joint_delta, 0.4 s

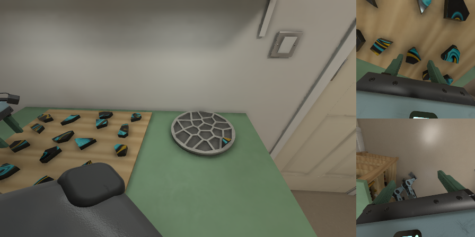R joints 72 115 -31 129 -67 87 -126, 307 -459 142, 0 1 -100, -50 -87 0, 110. L joints 121 133 -84 92 -88 95 -79, 84 736 69, 0 -1 -100, -62 -79 1, 64. Torso joints 329. Base. Head 40 38. Camera 205 56 422, 60 51 -61, 64 -77 0

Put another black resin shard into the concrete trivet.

L505498469481491473479500
